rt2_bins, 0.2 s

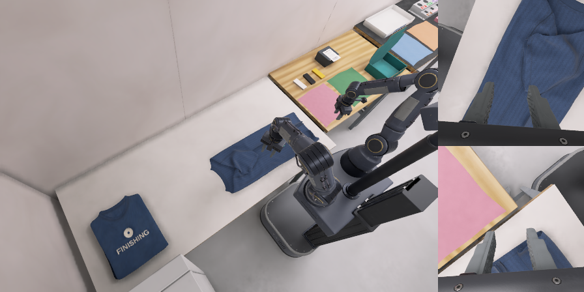R 335 -284 179, -4 -6 -100, -83 56 0, 38. L 368 246 219, -5 14 -99, 94 35 0, 42. Base. Camera 72 816 1355, 36 -30 -88, -57 -82 4

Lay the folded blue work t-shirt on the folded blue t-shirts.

0 127 131 127 129 127 117 153 142 109 126 125 125 142 159 128 128 128
